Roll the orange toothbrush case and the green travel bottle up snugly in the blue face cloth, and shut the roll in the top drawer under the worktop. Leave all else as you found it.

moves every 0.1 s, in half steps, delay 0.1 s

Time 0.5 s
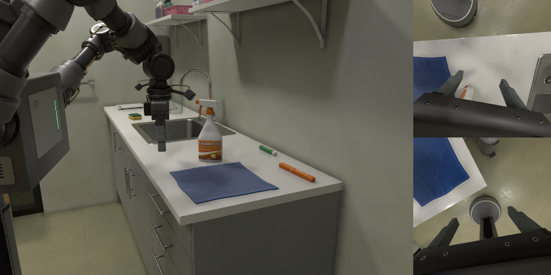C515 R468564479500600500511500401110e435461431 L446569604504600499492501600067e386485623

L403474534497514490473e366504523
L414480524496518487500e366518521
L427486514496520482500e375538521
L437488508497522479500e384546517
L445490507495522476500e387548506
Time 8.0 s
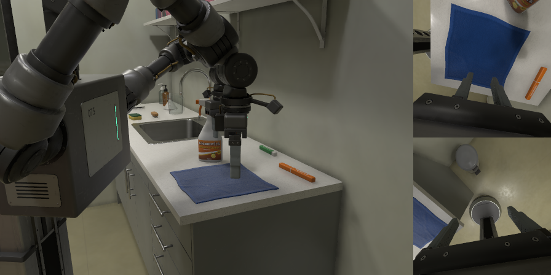C515 R516563429500600500490500401110e473461388 L513574537500600500591500541040e480499586

R499500494
hold
hold
hold
L526506534508500498496e500490496
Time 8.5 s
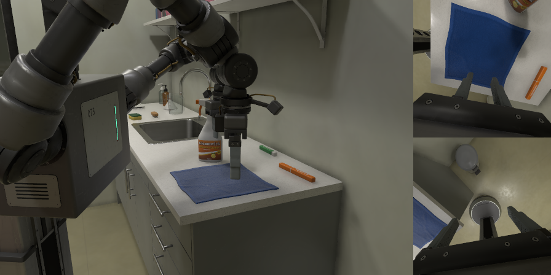C515 R516564428500600500489500401110e473461387 L514574536500600500591500541040e480499586

L552510566516498497500e500474487
L567512583520496495500e501466479
L567514587520498495500e508478480
L567514587522498494500e516494483
L566512586522498494500e523502484
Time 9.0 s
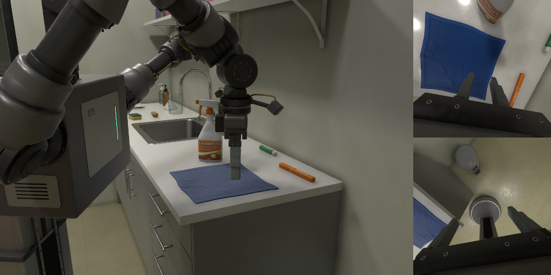C515 R516564428500600500489500401110e473461387 L528577553503599513591492541036e481494582

L566512586522498494500e527506482
L566512586522498494500e531508481
L566514586522496496500e533512477
L565512584521496497500e536514474
L566512586521498497500e536524478
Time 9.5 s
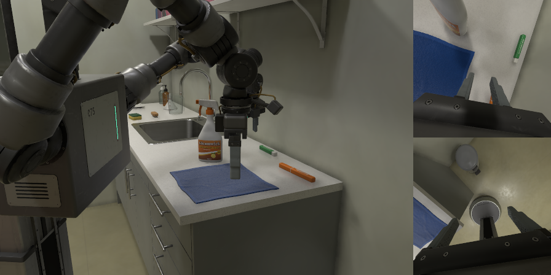C515 R516564428500600500489500401110e473461388 L545581575506595531589481541036e488495577

L566510586522498496500e541526474
L566512586522498496500e543530470
L565512584522498496500e545538469
L564518580521498497500e546554471
L558528574521498497500e546566471
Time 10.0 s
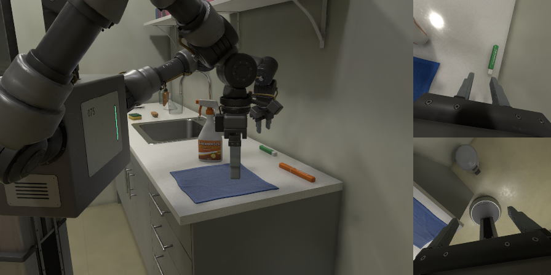C515 R516564428500600500489500401110e473461388 L562584597507587548588472539036e499503570

L542548555519498498500e535574481
L526562534519500498500e527576491
L511572519517500498500e518570496
L502570508514498497500e513558496
L501544502510498497500e509538496
